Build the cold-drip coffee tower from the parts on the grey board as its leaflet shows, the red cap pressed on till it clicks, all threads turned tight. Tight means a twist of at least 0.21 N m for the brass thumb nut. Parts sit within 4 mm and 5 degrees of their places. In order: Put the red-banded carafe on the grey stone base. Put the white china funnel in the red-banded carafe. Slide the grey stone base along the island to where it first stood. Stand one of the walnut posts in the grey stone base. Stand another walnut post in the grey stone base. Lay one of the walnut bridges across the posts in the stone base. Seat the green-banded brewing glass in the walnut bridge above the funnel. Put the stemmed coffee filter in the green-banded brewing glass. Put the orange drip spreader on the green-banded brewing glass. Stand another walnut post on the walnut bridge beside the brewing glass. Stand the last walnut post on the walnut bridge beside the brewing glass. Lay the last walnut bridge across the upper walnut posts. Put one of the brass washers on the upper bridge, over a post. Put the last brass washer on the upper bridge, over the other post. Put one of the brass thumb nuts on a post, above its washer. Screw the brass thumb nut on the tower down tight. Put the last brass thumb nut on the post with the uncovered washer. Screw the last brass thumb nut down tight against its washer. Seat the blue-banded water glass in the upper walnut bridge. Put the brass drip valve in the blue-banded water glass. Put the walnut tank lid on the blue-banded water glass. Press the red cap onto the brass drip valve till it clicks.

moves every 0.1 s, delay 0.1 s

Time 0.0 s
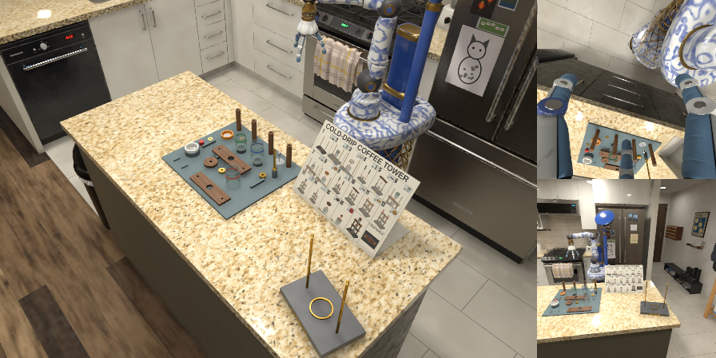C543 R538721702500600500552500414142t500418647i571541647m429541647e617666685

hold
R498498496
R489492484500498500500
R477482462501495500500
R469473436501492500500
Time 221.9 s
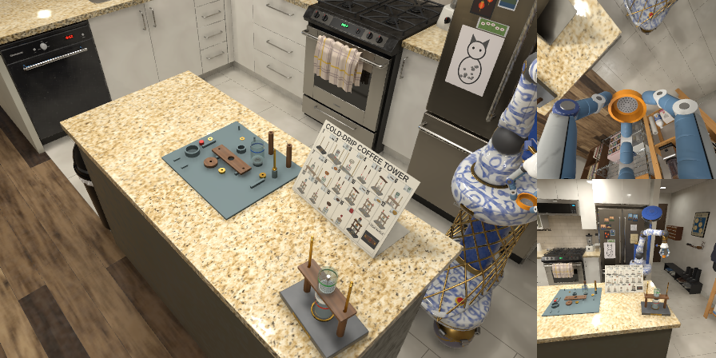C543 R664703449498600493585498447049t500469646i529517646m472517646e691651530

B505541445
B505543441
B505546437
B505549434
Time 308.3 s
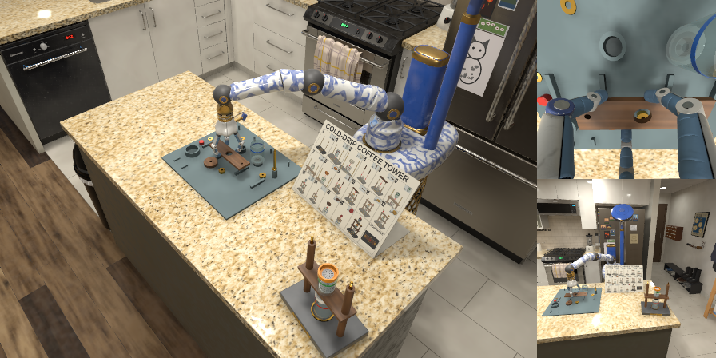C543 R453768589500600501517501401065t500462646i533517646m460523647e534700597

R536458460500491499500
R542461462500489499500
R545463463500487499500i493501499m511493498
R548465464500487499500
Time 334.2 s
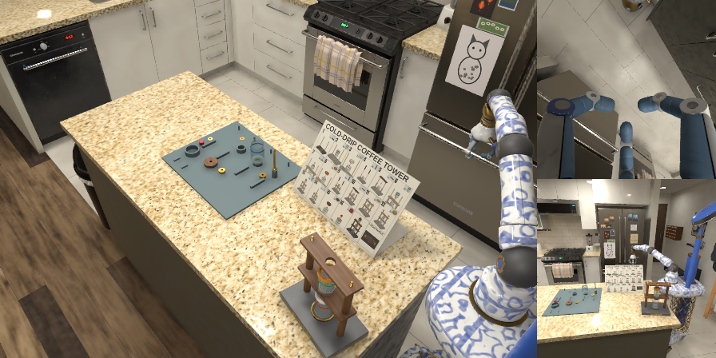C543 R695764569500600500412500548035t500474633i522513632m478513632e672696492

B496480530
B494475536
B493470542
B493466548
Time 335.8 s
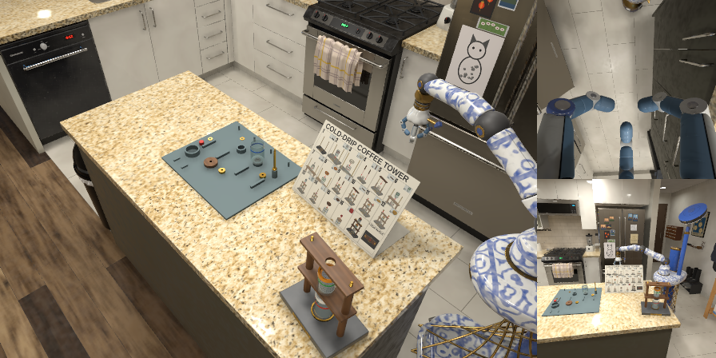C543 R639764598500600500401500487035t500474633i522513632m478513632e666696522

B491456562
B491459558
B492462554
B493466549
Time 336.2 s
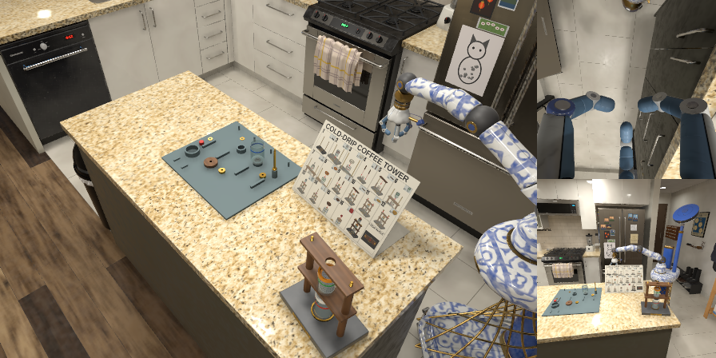C543 R620764599500600500405500469035t500474633i522513632m478513632e661696529

B494469544
B494473538
B495478532
B496483525
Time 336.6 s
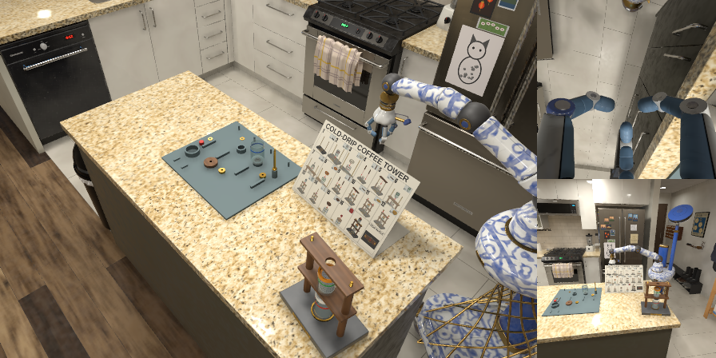C543 R607764598500600500410500457035t500474633i522513632m478513632e657696534

B497487518
B498492511
hold
B501496503
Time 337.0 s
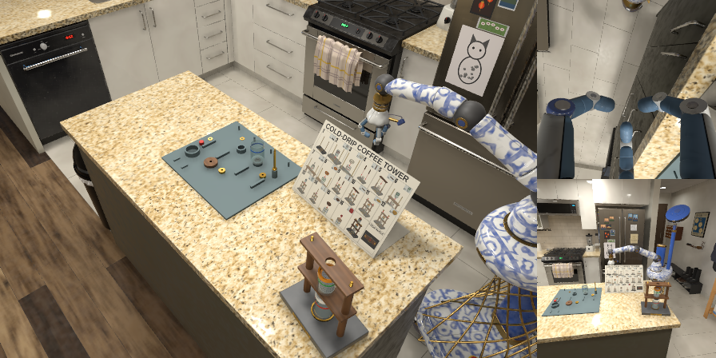C543 R601764597500600500412500452035t500474633i522513632m478513632e655696536

B502491505
B504485508
B506480511
B507474515
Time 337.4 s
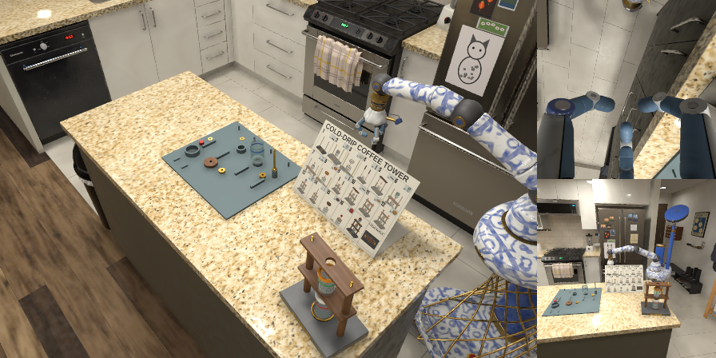C543 R598764598500600500413500450035t500474633i522513632m478512632e653696538

B509468518
B511462521
B512457524
B513452527
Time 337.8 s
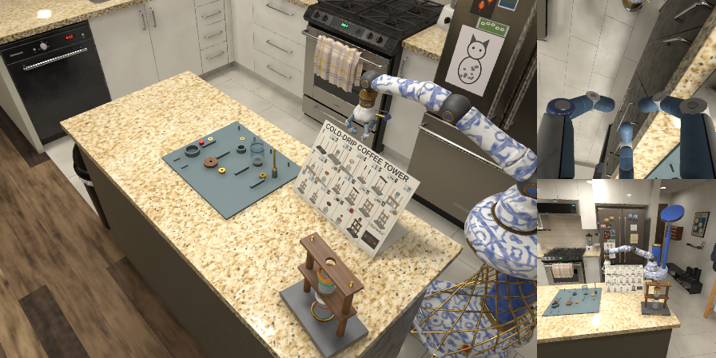C543 R587764604500600500416500446035t500474633i522513632m478512632e645696547

B515448529
B516445532
B517442533
B518439535
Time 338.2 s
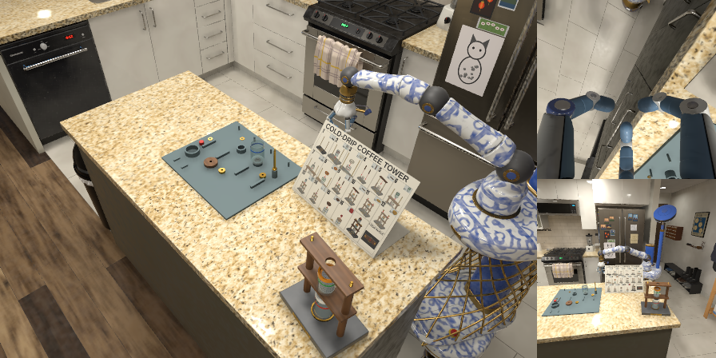C543 R568764612500600500421500439035t500474633i522513632m478512632e631696560

B519436536
B519434537
B519433538
B520433538
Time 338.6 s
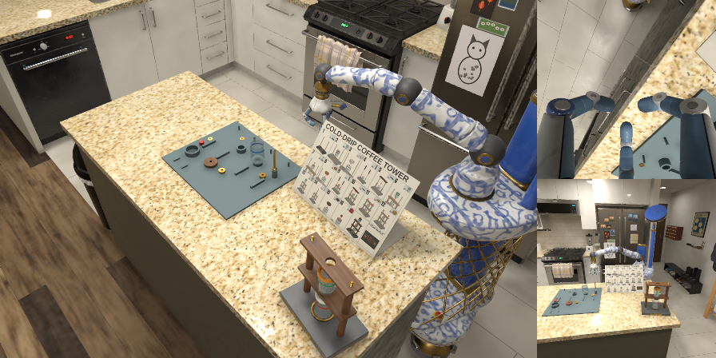C543 R545764620500600500427500431035t500474633i522513632m478513632e612696574

B520433538
B520433538
B519435537
B519437536
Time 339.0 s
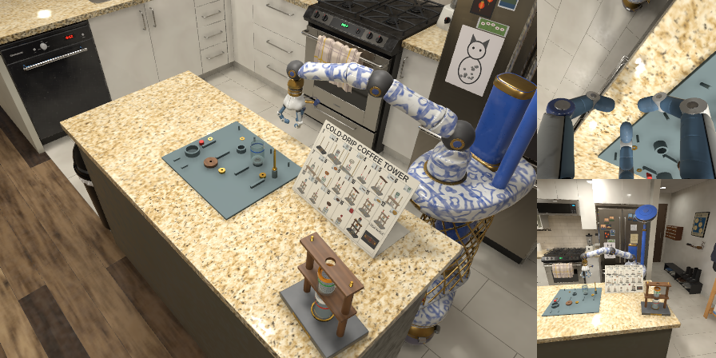C543 R521764625500600500435500424035t500474633i522513632m478513632e590696588

B518439535
B517441533
B515445531
B515449529
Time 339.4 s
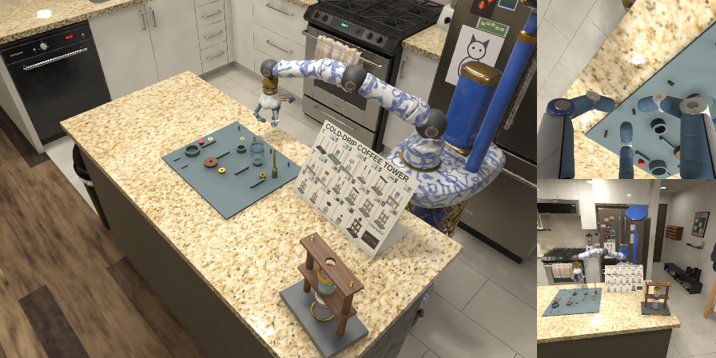C543 R493764628500600500444500417035t500474633i522513632m478513632e569696598

B514453527
B512457524
B510462521
B509468518
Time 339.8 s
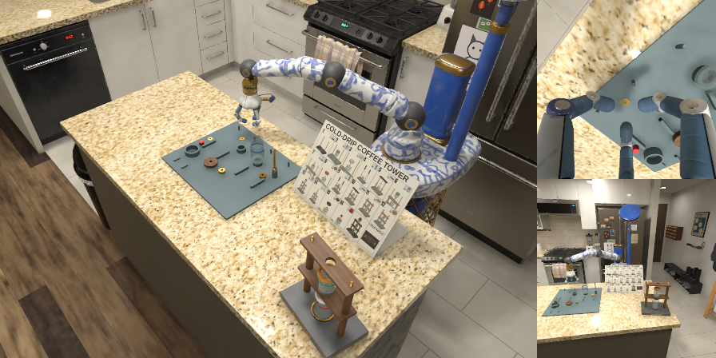C543 R474765628500600500451500413035t500474633i522513632m478513632e552696604

B507473515
B505479511
B504485508
B503492505
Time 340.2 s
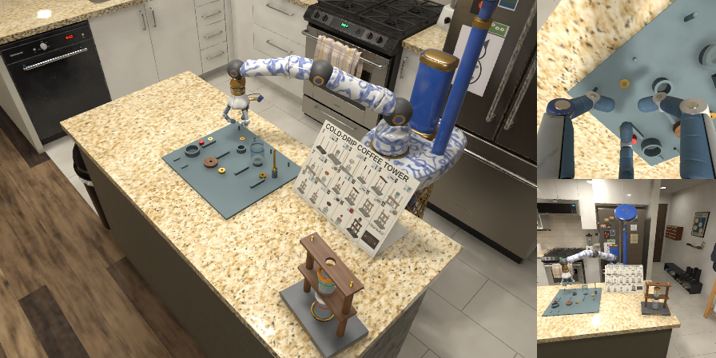C543 R463765628500600500455500411035t500474633i522513632m478513632e542696607

hold
hold
hold
hold
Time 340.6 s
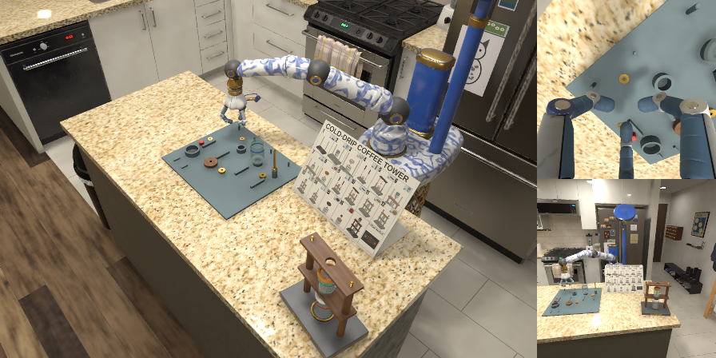C543 R461764627500600500455500411035t500474633i522513632m478513632e540696607

hold
hold
R503506501
R505514502500501500500
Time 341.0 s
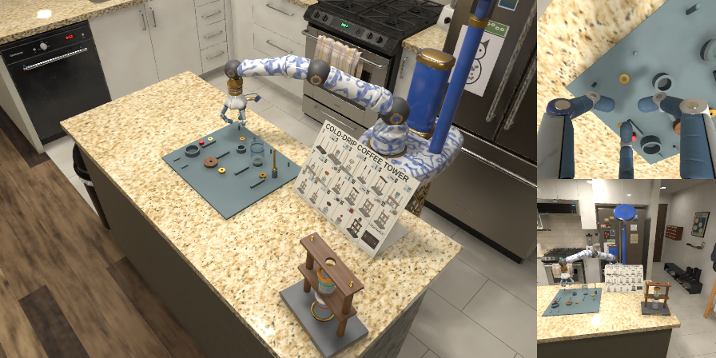C543 R461765627500600500455500411035t500474633i522513632m478513632e540696607

R508521504500502500500
R510524504500502500500
R508521503
R505515502500501501500
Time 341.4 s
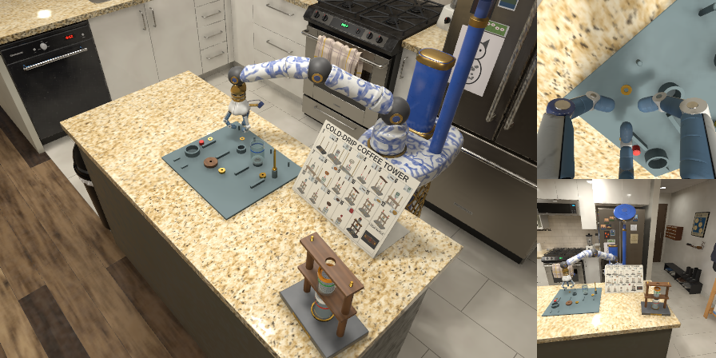C543 R465774629500600500453500412035t500474633i522513632m478513632e541694607

R502508501
hold
hold
hold
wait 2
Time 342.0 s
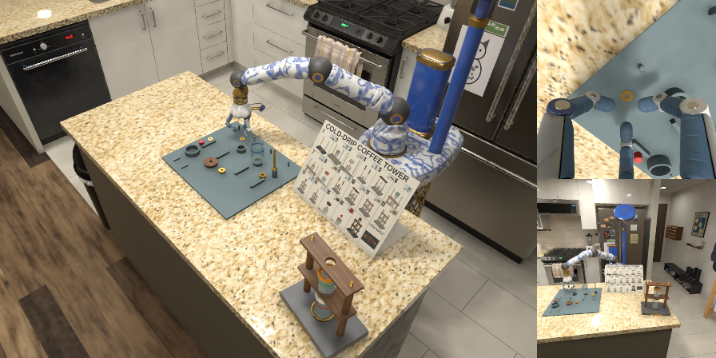C543 R465776629500600500453500412035t500474633i522513632m478513632e541693607

hold
R500507500500494499500
R500514499500489499500
R500518500500490500500
R501518500500495500500
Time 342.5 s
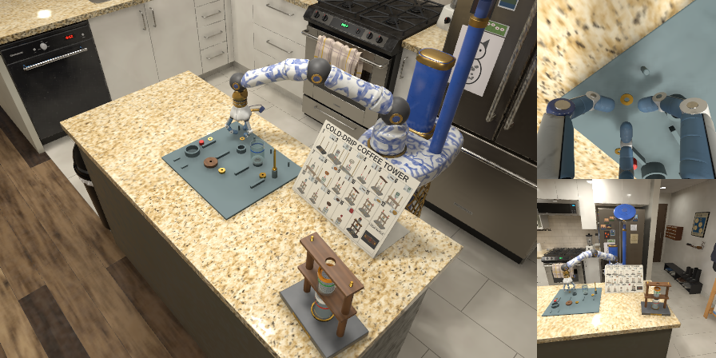C543 R465780629501600500461500408035t500474633i522513632m478513632e540695608

R501518500500498500500
R500515500
R500508500
hold
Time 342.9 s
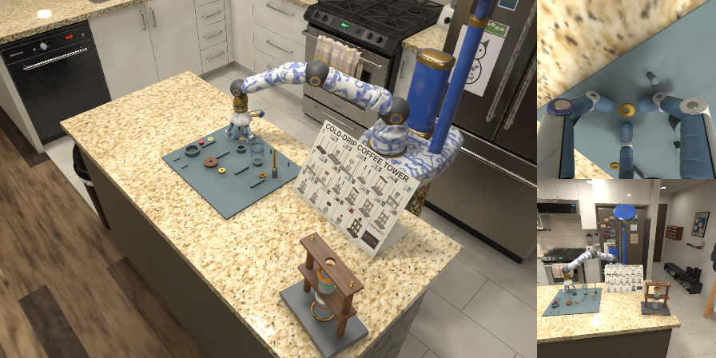C543 R466787629501600500464500407035t500474633i522513632m478513632e539698608

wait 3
R500501500
hold
hold
Rt500502500i498499500m502499500
Rt500504500i496498500m504498500
hold
Rt500504501i496498501m504498501
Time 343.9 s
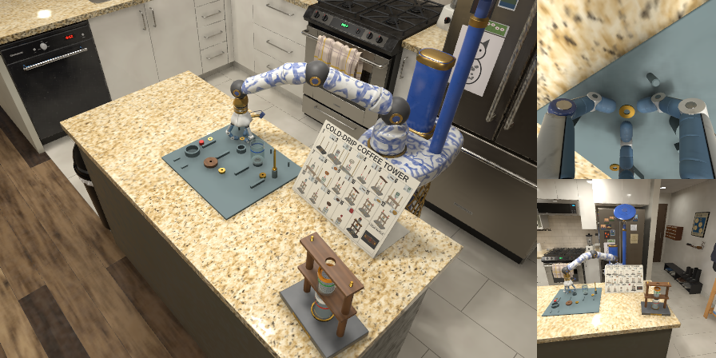C543 R466787629501600500464500407030t500477632i520511632m480511632e539698608

Ri496498501m504498501
Rt500503500i496498500
Rt500503500i496497500m504498500
Rt500504500i496497500m504498500
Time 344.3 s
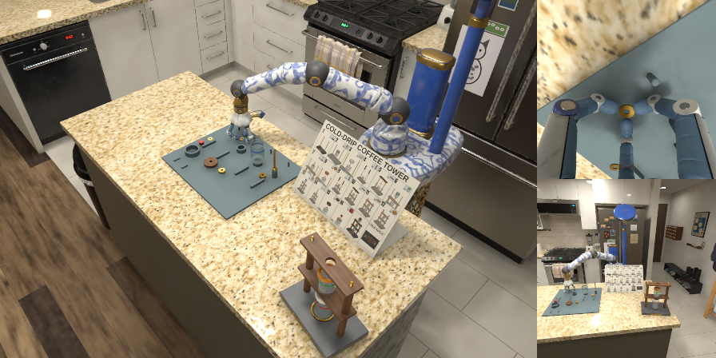C543 R466787629500600500464500407021t500480632i516509633m484509633e539698608

Rt500504500i496498500m504498500
Rt500504500i496498500m504498500
Rt500500499i499500499m501499499
Rt500501498i496498497m504498497
Rt500502497i495497496m505497496
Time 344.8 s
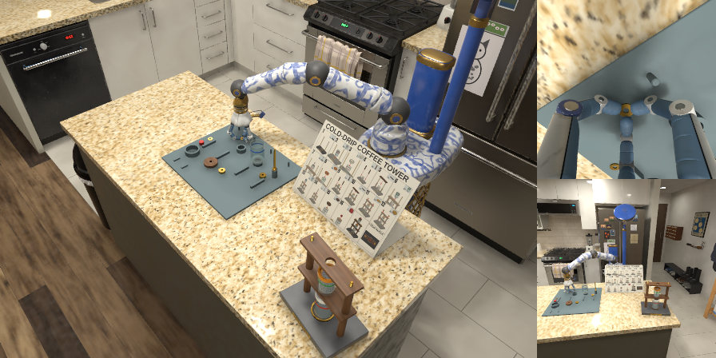C543 R466787629500600500464500407015t500483633i513507633m487508633e539698608

R500500500t500503498
Ri495498497
R500501500t500503499
hold
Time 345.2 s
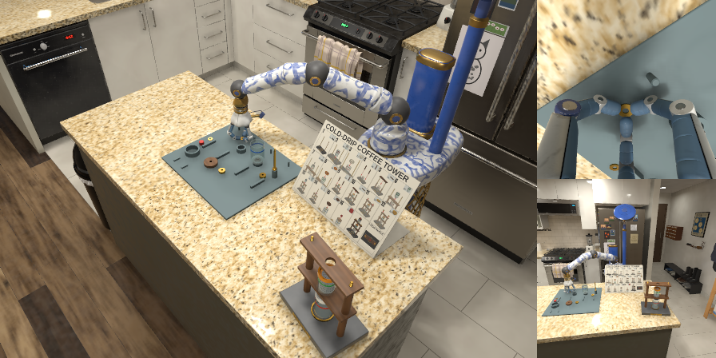C543 R466787629501600500464500407016t500483632i513507632m486507632e539698608

hold
R500495500
R500489500
R501482498500499500500
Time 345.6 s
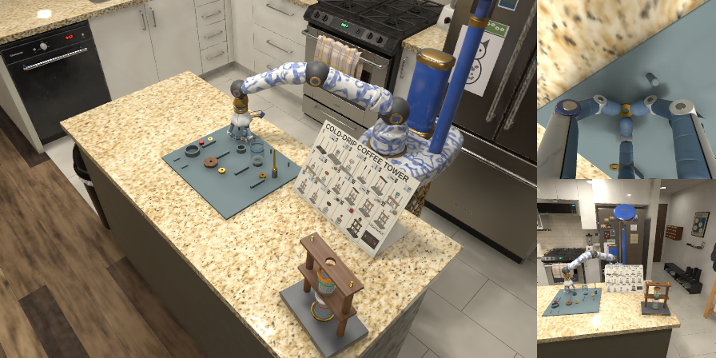C543 R466787629501600500464500407015t500483632i513507632m486507632e539698608

R503476496
R507465492500497500500
R510454488500495500500
R512448485500494500500
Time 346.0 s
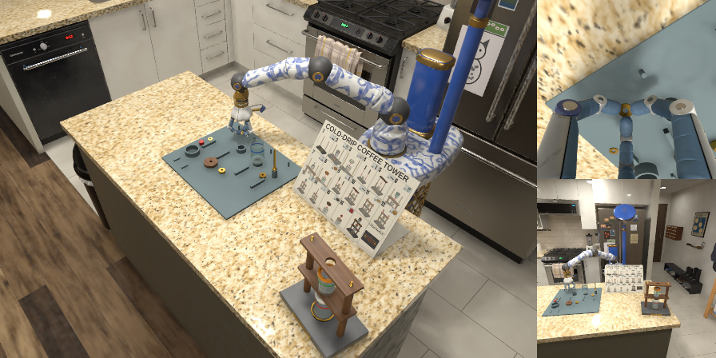C543 R467777627500600500466500406015t500483632i513507632m486507632e542691607

R512449485500494499500
R509460489500496499500
R506473493499498499500
R502487496
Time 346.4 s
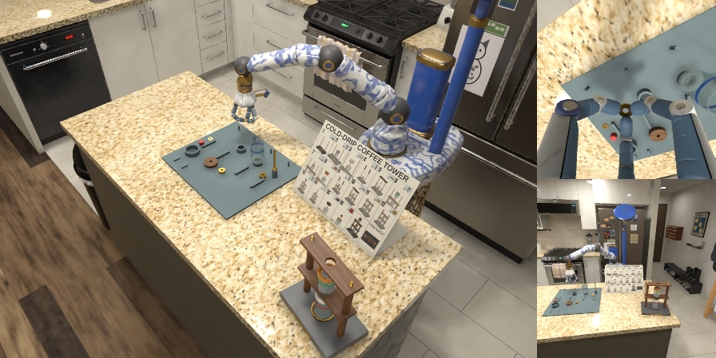C543 R472757621500600500473500404015t500483632i513507632m486507632e549680604

R501495498500499499500
hold
R500500500
hold
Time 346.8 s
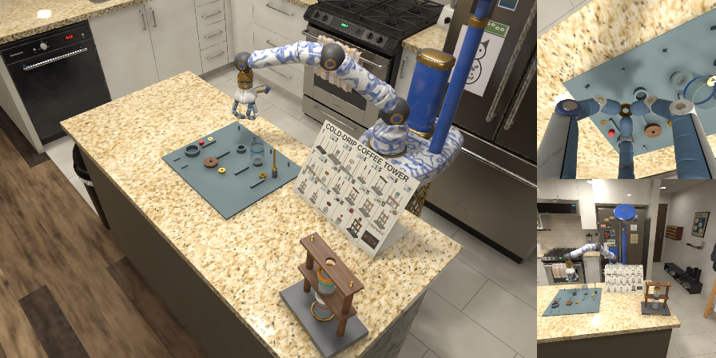C543 R472753620501600500475500403015t500483632i513507632m486507632e550679603

B499501499
B498505497
B497509494
B496512492
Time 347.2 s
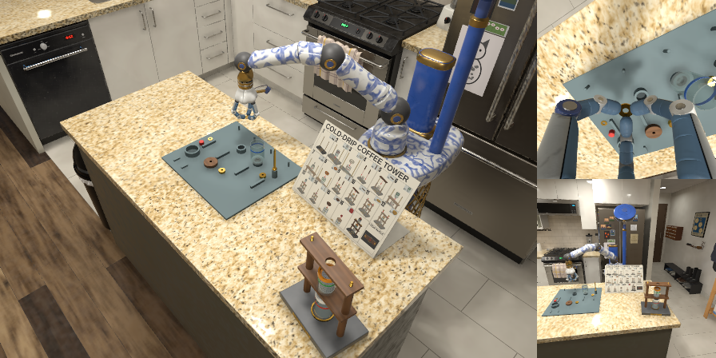C543 R473754621501600500474500403015t500483632i513507632m486507632e551679603

B495516489
B493520487
B492523484
B491526482
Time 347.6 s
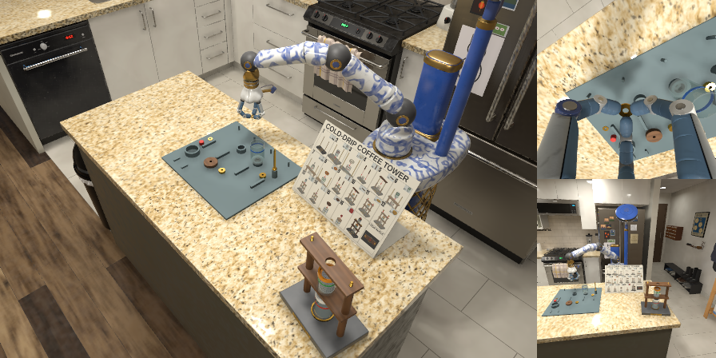C543 R478754622501600500472500404015t500483632i513507632m486507632e557679602

B490530480
B489533478
B488536476
B487539474
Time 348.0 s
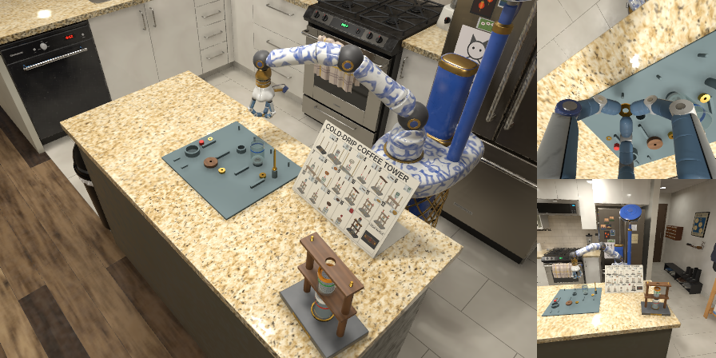C543 R492753624501600500466500406015t500483632i513507632m486507632e568679600

B486542472
B486544471
B485546469
B484548468
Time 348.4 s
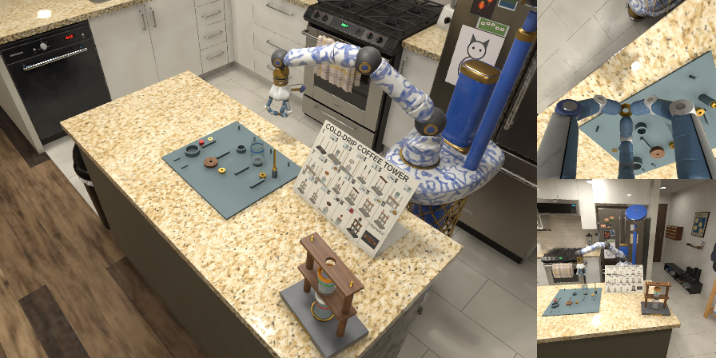C543 R509753625501600500459500409015t500483632i513507632m486507632e583679595

B484550467
Rt500503498i496498498m505499498 B484552466
B483553464
B482554464
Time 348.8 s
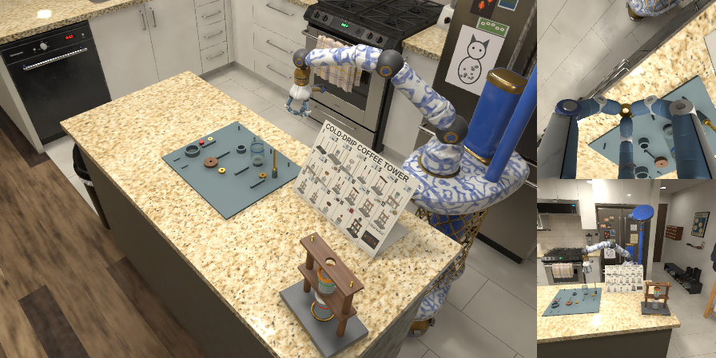C543 R530753625501600500450500413015t500483632i513507632m486507632e601679588

B482554464
B483555463
B483556462
B482556463
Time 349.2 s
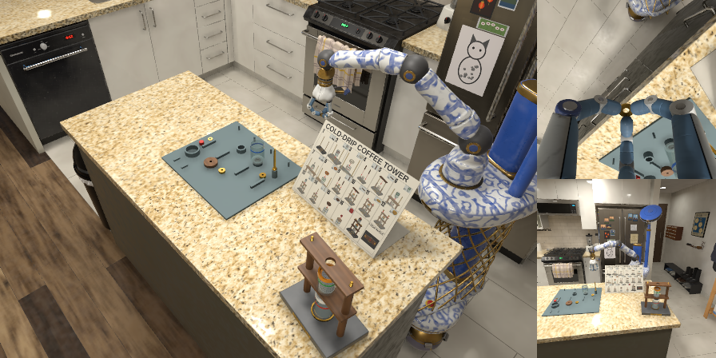C543 R554753623501600500441500419015t500483632i513507633m487508633e620679579

B482555463
B482555463
B483554464
B483553465
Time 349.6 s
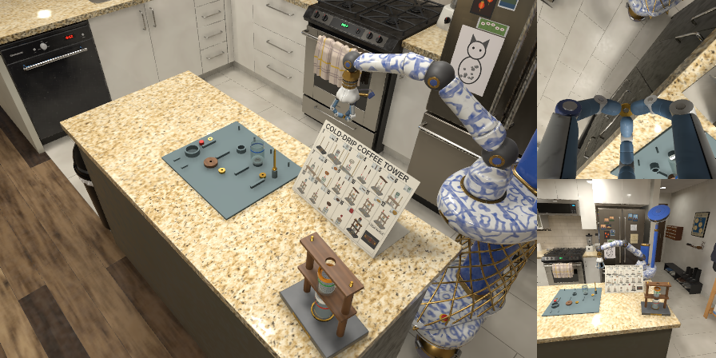C543 R577753618501600499433500426015t500483632i513507633m487508633e638679567

B483552466
B483550466
B484549467
B485547469
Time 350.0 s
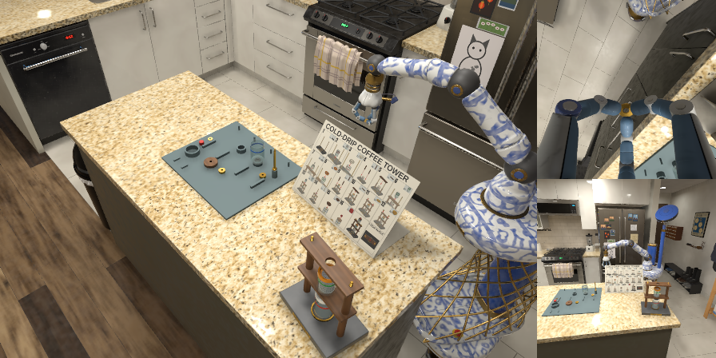C543 R598753611501600499425500433015t500483632i513507633m487508633e653679554

B486545471
B486542472
B487539473
Ri495497497m504497497 B488536475
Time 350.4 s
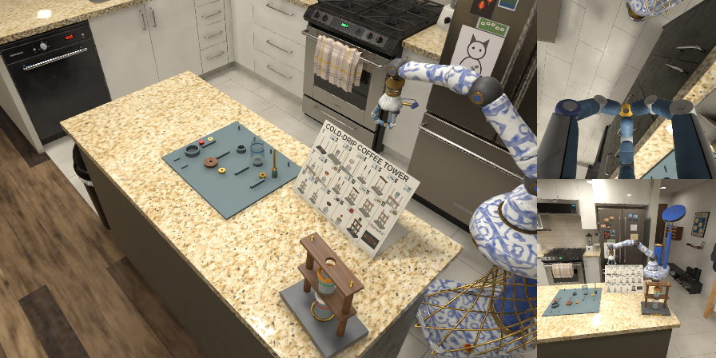C543 R615753604501600499420500440015t500483632i513507633m487508633e666679542

B489534477
B489531480
B490528482
B492524484
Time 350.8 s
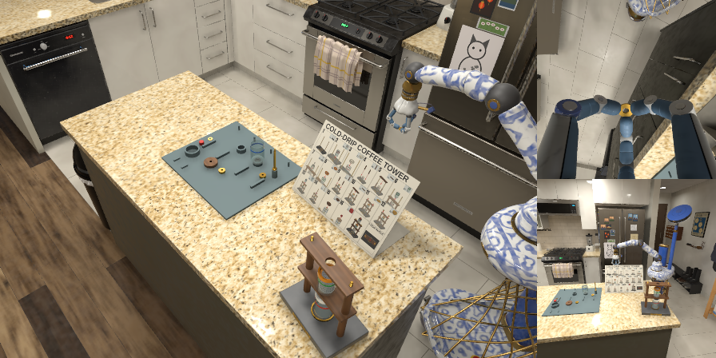C543 R628753597501600499416500446015t500483632i513507633m487508633e674679532

B494520486
B494517489
B495513491
B496510494
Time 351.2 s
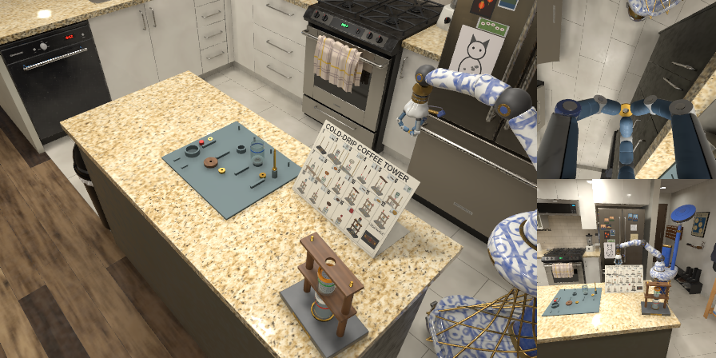C543 R635753593501600499414500449015t500483632i513507633m487507633e679679525

B498506496
hold
B500502498
B500504497
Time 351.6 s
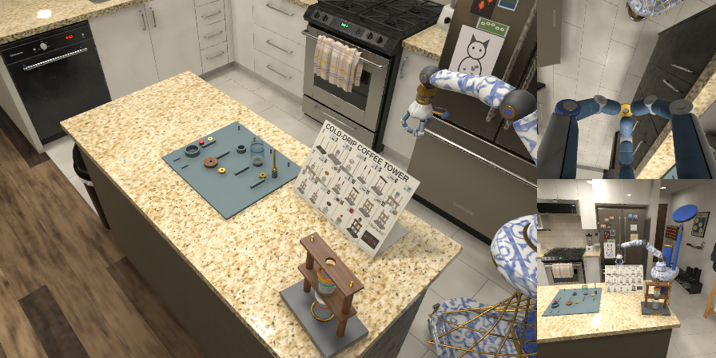C543 R639753590501600499413500450015t500483632i513507633m487507633e681679523

B500507495
B500510493
B500513491
B501516489
